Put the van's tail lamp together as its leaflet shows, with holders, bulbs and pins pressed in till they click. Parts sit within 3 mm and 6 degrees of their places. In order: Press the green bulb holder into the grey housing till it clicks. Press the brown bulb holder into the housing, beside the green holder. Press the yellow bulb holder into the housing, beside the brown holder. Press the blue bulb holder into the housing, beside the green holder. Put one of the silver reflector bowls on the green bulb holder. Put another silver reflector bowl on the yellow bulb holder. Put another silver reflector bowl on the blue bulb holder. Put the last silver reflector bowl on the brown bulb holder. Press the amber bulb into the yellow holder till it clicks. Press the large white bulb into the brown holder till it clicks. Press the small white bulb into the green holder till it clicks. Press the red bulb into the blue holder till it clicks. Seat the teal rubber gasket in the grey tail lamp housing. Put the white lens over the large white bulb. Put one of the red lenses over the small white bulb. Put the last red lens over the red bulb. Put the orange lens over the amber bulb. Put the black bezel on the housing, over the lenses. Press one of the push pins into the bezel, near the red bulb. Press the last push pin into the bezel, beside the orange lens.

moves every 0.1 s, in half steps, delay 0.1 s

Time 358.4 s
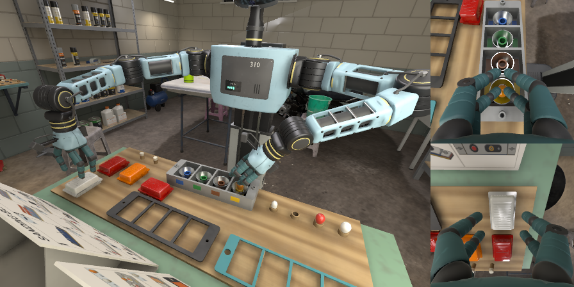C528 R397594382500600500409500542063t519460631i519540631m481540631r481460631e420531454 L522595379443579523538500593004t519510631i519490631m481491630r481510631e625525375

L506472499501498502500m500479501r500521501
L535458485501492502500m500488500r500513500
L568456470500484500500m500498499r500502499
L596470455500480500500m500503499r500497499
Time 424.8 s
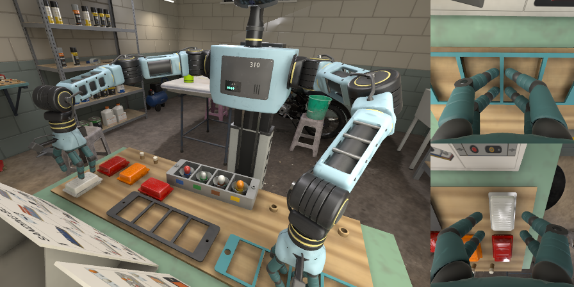C528 R397594381500600500409500542063t519460631i519540631m481540631r481460631e420530455 L544609311500600500410500543008t519511632i519487631m481488632r481512632e592525365

Lt500494500i500505500m500506500r500494500
Lt500497498i500502499m500504498r500497498
Lt500494497i500507497m500509496r500493496
Lt500492496i500512494m500514493r500488494
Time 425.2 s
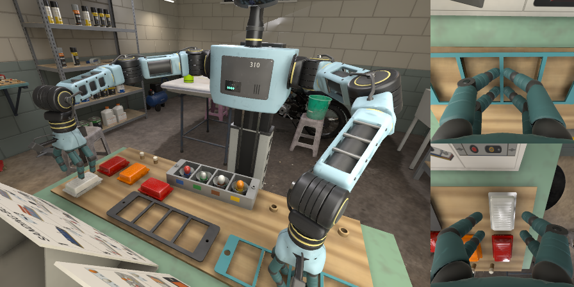C528 R397594381500600500409500542063t519460631i519540631m481540631r481460631e420530455 L544609311500600500410500543003t519508632i519489632m481490632r481509632e592525365

Lt500491496i500515493m500515493r500485493
hold
Li500513494
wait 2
L501476502
L502450504
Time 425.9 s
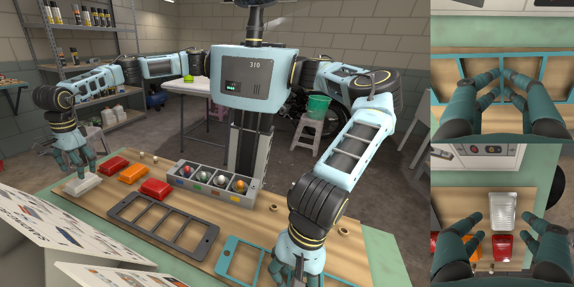C528 R397594381500600500409500542063t519460631i519540631m481540631r481460631e420530455 L544609311500600500410500543001t519507631i519490631m481491632r481508631e592525365

L500416504
L496398515
L482404542500498500500
L464428573e518448509
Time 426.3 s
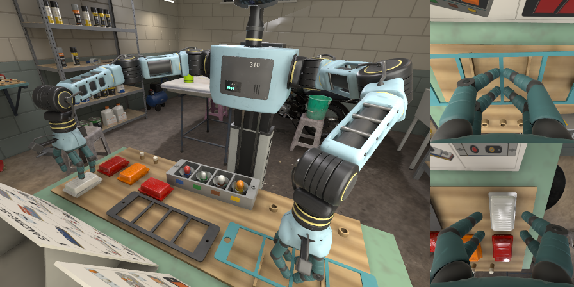C528 R397594381500600500409500542063t519460631i519540631m481540631r481460631e420530455 L544596312500600499410500543001t519507631i519490631m481491632r481508631e595519365

L450458599
L440482612502498499500
L438494620
L438500620502496499500
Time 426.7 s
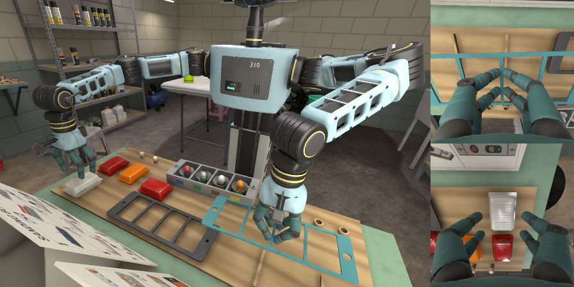C528 R397594381500600500409500542063t519460631i519540631m481540631r481460631e420530455 L535589328500600499409500542001t519507631i519490631m481491632r481508631e598511367

L439502622
L437502623
L437502623503498501500e452482501
L436500621503496501500
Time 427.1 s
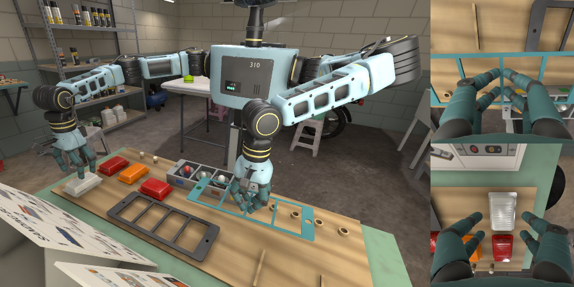C528 R397594381500600500409500542063t519460631i519540631m481540631r481460631e420530455 L524589348500600499408501540001t519507631i519490631m481491632r481508631e595508367

L436502621
L438502620
L439502622500498500500
L439502620
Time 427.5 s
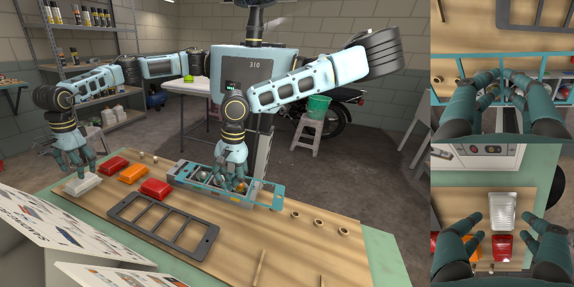C528 R397594381500600500409500542063t519460631i519540631m481540631r481460631e420530455 L513590368500600499408501539001t519507631i519490631m481491632r481508631e585505367

L445508608501498502500
L455516592503498501500
L471526560
L486528531e469508506
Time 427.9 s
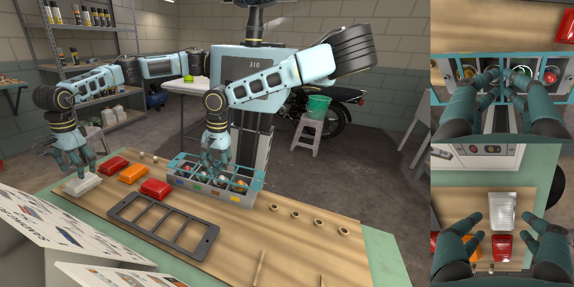C528 R397594382500600500409500542063t519460631i519540631m481540631r481460631e420530455 L504591385501600499407501537001t519507631i519490631m481491632r481508631e573504369

L496522511e484506503
Le494504501
hold
hold
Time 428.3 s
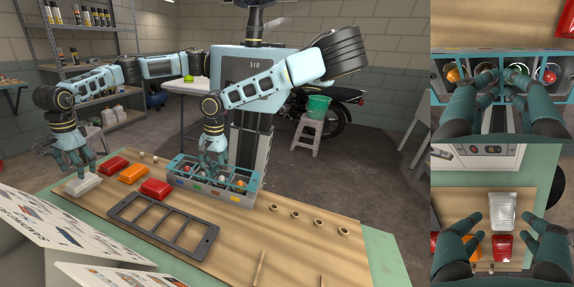C528 R397594381500600500409500542063t519460631i519540631m481540631r481460631e420530455 L502595387501600500407501537001t519507631i519490631m481491632r481508631e569505370

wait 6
L504500500
Li500514493r500486494
hold
hold
L504508500500502500500
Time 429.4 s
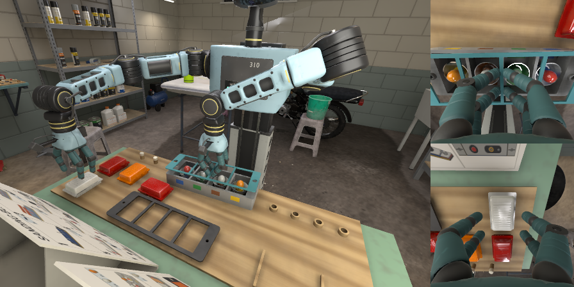C528 R397594381500600500409500542063t519460631i519540631m481540631r481460631e420530455 L503595387500600500407500537001t519507631i519490631m481491632r481508631e569505370

L504518500500506500500
L504522500
L503520501
L503514501
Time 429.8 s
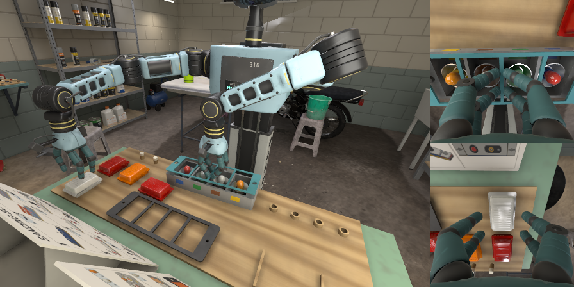C528 R397594381500600500409500542063t519460631i519540631m481540631r481460631e420530455 L503598387501600500408500539001t519507631i519490631m481491632r481508631e568507370

L503510501
L503506501
L503506501
L503508501
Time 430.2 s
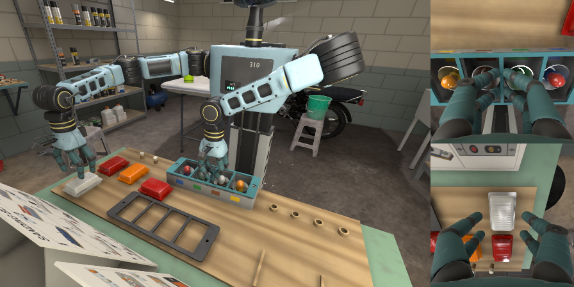C528 R397594382500600500409500542063t519460631i519540631m481540631r481460631e420530455 L503599387501600500408500540001t519507631i519490631m481491631r481508631e568508370

L503508501
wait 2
L503504501
L503500501
hold
L501500502
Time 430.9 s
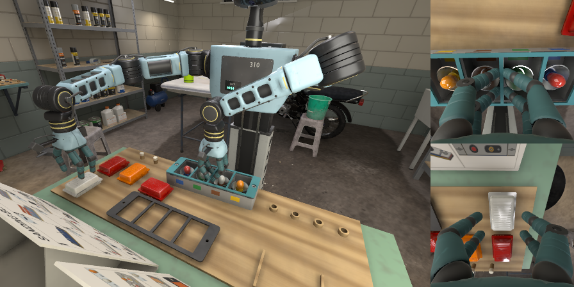C528 R397594382500600500409500542063t519460631i519540631m481540631r481460631e420530455 L503600387500600500408500540001t519507631i519490631m481491631r481508631e568508370

L503500501
L504500500
L504502500
hold
L502504499
hold
L503504501
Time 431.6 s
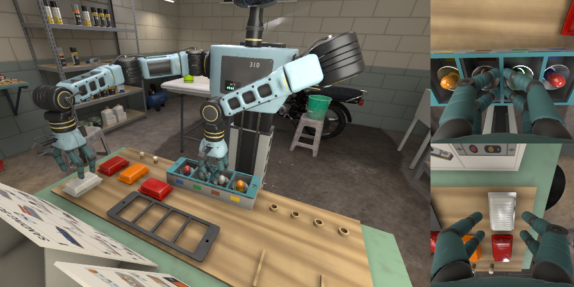C528 R397594382500600500409500542063t519460631i519540631m481540631r481460631e420530455 L503600387500600500408500540001t519507631i519490631m481491631r481508631e568508370

L504504505
hold
L503504501
L503506501
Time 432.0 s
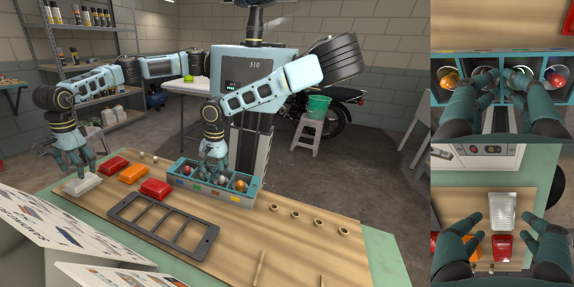C528 R397594381500600500409500542063t519460631i519540631m481540631r481460631e420530455 L503600387500600500408500540001t519507631i519490631m481491631r481508631e568508370

hold
hold
hold
L504494500
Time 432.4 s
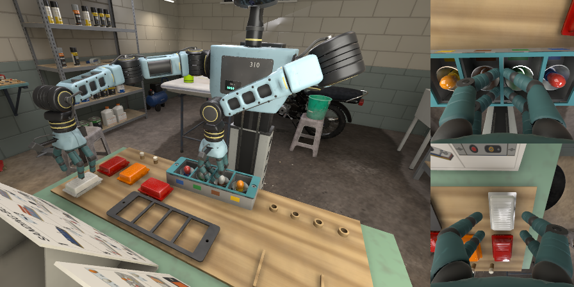C528 R397594382500600500409500542063t519460631i519540631m481540631r481460631e420530455 L503600387500600500408500540001t519507631i519490631m481492631r481508631e568508370

L504482500
L504474500
L504472503
L504480503
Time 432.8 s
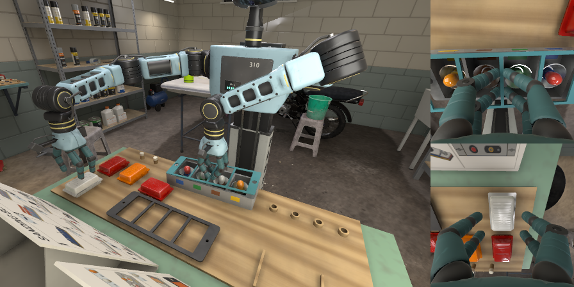C528 R397594381500600500409500542063t519460631i519540631m481540631r481460631e420530455 L503597387500600500408500540001t519507631i519490630m481493631r481508631e568507370

L503488501
hold
hold
hold
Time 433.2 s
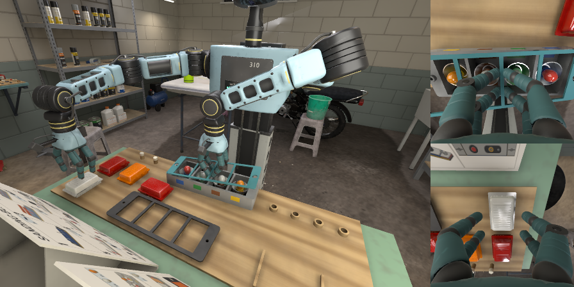C528 R397594381500600500409500542063t519460631i519540631m481540631r481460631e420530455 L503595387501600500408500540001t519507631i519490630m481493631r481508631e569506370

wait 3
L505500502496500511500
L507502501493500519500
L508502503491500524500
L506500504491502524500t500492497i500513495m500508496r500491495
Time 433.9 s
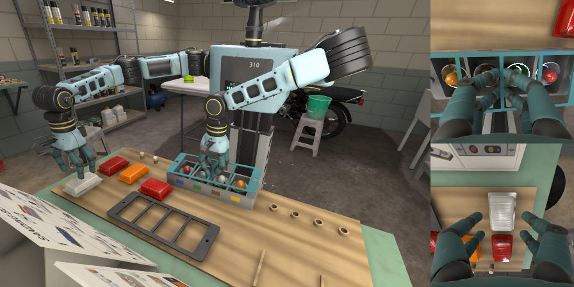C528 R397594381500600500409500542063t519460631i519540631m481540631r481460631e420530455 L503596387496600498408497540001t519507631i519490630m481495630r481505630e571505369

L504500503493502519500
L504500503
Lt500491496i500514494m500506497r500494497
hold
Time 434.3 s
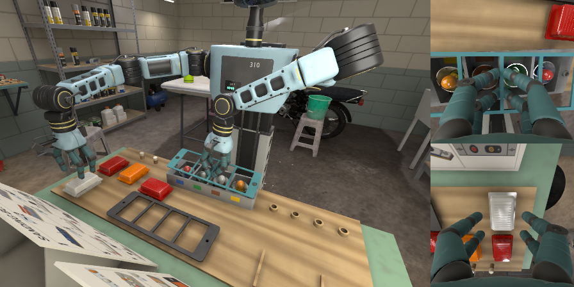C528 R397594381500600500409500542063t519460631i519540631m481540631r481460631e420530455 L503596387485599494409488541001t519508632i519490631m481496629r481503629e575504369

hold
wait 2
Lr500495498
hold
hold
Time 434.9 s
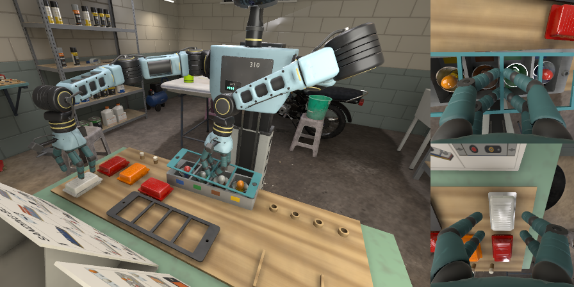C528 R397594381500600500409500542063t519460631i519540631m481540631r481460631e420530455 L503596387485599494409488541001t519507631i519491631m481496629r481503629e575504369

L501500502490498502500
L502502504478494504500
L500502504469492504500i500514493m500505498e458474520
L501502506469492504500
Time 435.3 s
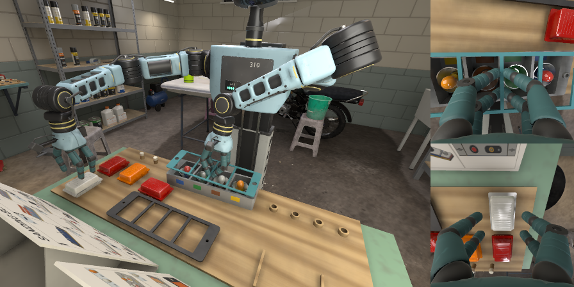C528 R397594381500600500409500542063t519460631i519540631m481540631r481460631e420530455 L503596387484598487409490540001t519507631i519491631m481496629r481504629e573503370

L502502504477494502500
hold
hold
hold
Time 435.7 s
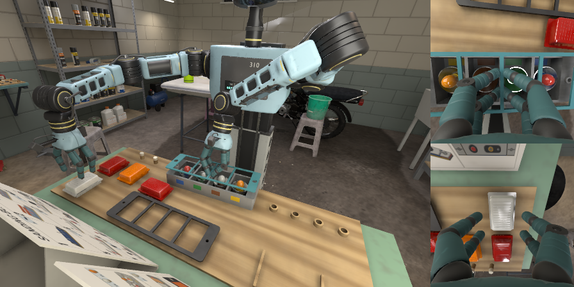C528 R397594382500600500409500542063t519460631i519540631m481540631r481460631e420530455 L503597387483595474408494538001t519508631i519491631m481496630r481504630e568500372

hold
hold
hold
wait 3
L503508501503502501500t500490495i500515493r500495498
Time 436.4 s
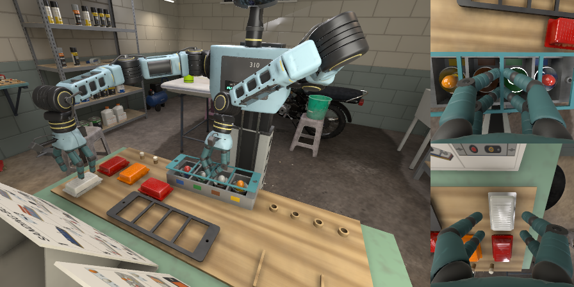C528 R397594381500600500409500542063t519460631i519540631m481540631r481460631e420530455 L503597387483595474408494538001t519508631i519491631m481496630r481504630e567500372

L504518503504502500500
L504522503
L504522503m500504499
L501522502t500491496i500512495m500507497r500489495
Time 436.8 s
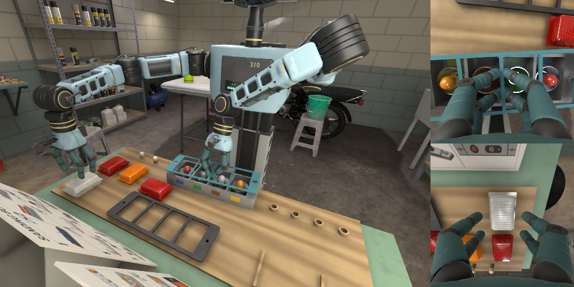C528 R397594382500600500409500542063t519460631i519540631m481540631r481460631e420530455 L503598387483596476408493539001t519508631i519491631m481498628r481506631e568501372

L499522503
L499522503
L499524503
L499524503
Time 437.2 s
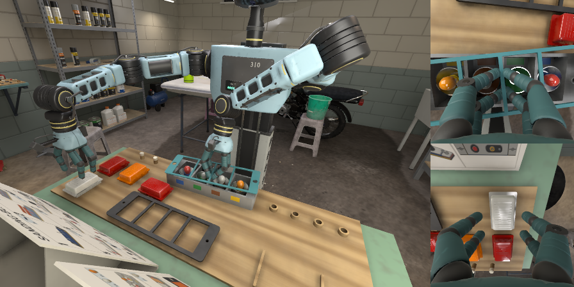C528 R397594382500600500409500542063t519460631i519540631m481540631r481460631e420530454 L503599387483596477408493539001t519508631i519490631m481500625r481508632e568502372

L499524503
L499524503
hold
hold
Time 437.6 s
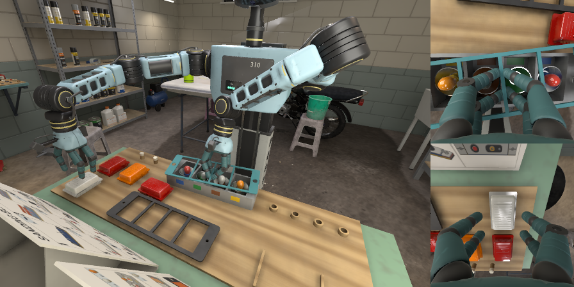C528 R397594382500600500409500542063t519460631i519540631m481540631r481460631e420530454 L503599387483596477408493539001t519508631i519490631m481501623r481509632e568502371

hold
L499518503
L499516503
L497516504
hold
L499516503
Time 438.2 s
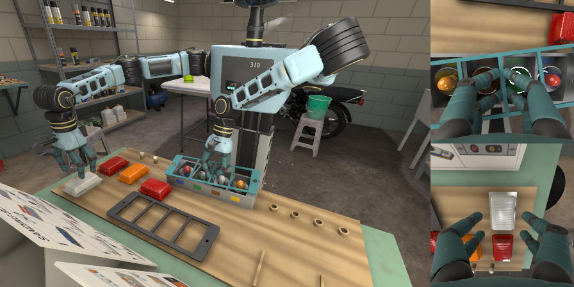C528 R397594382500600500409500542063t519460631i519540631m481540631r481460631e420530454 L503599387483596478408493539001t519508631i519490631m481501624r481509632e568502371

L503516501
L501516502
hold
L498516501
L497518499
L499518503
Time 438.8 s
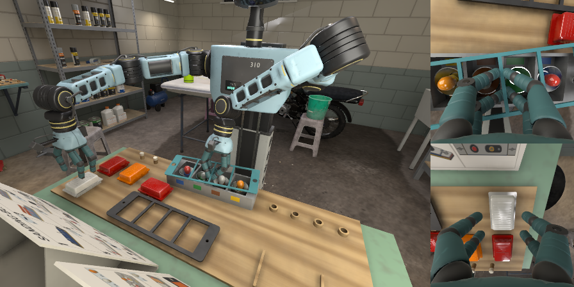C528 R397594382500600500409500542063t519460631i519540631m481540631r481460631e420530454 L503599387483596477408493539001t519508631i519490631m481502624r481510632e568502371

L501518506
L500520504
L499520503
hold
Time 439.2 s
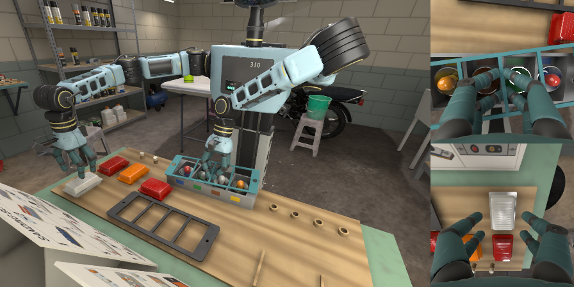C528 R397594381500600500409500542063t519460631i519540631m481540631r481460631e420530454 L503599387483596477408493539001t519508631i519490631m481502623r481510632e568502371

L499522503
hold
hold
L499510503
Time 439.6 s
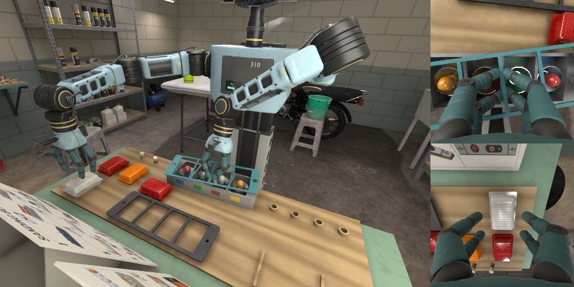C528 R397594382500600500409500542063t519460631i519540631m481540631r481460631e420530454 L503599387483596477408493539001t519508631i519490631m481502623r481510632e568502371

L499498503e492492506
L501490502
L501484502
L501484502
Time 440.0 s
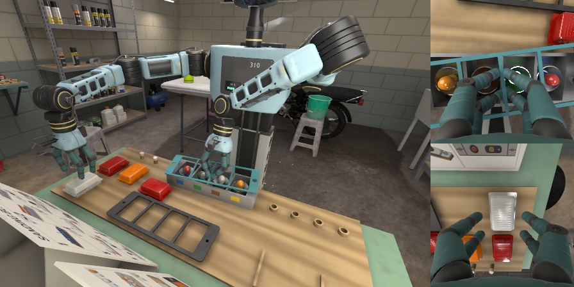C528 R397594381500600500409500542063t519460631i519540631m481540631r481460631e420530454 L503599388483596478408493539001t519508631i519490631m481501625r481510632e568501372

hold
hold
hold
hold
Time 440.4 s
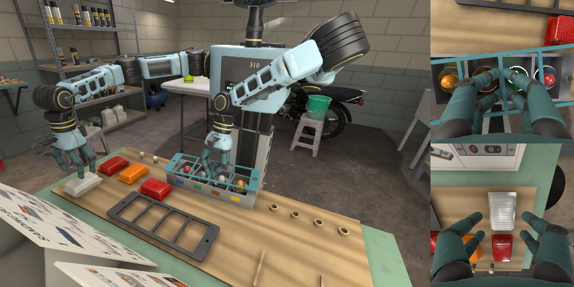C528 R397594382500600500409500542063t519460631i519540631m481540631r481460631e420530455 L503597388483596476408493539001t519508631i519490631m481500627r481509632e568500372

hold
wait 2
L504500500505504497500
L504502498511506495500
L503502496514508493500
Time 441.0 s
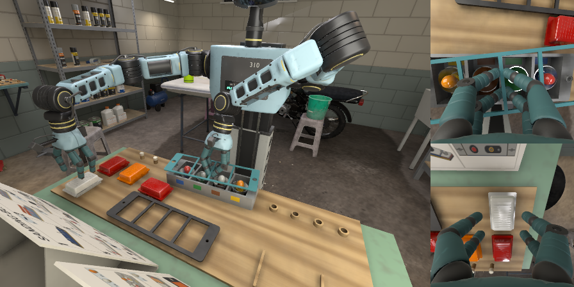C528 R397594381500600500409500542063t519460631i519540631m481540631r481460631e420530455 L503597388483596477408493539001t519507631i519490631m481499627r481509632e568500372

L503502496516508492500
L504502498516508492500
L503500496516508492500
L503500496517508494500
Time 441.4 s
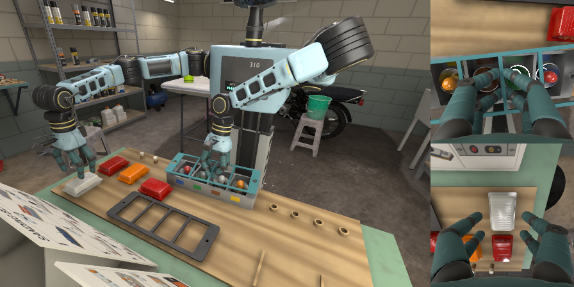C528 R397594381500600500409500542063t519460631i519540631m481540631r481460631e420530455 L503597387486598485410494542001t519507631i519490631m481499627r481509632e570502371

L502502499515508495500
L502506499514508496500
L502508499509506496500
L503508501
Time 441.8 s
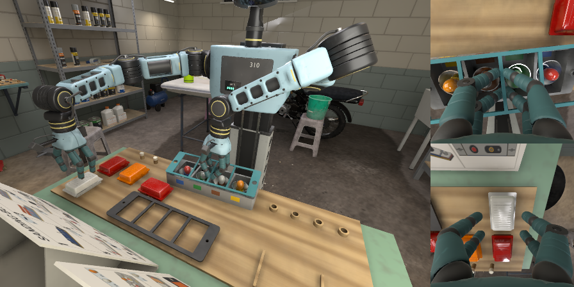C528 R397594381500600500409500542063t519460631i519540631m481540631r481460631e420530455 L503598387490599496412493546001t519507631i519490631m481499627r481509632e572505369

L503504501
hold
hold
hold
hold
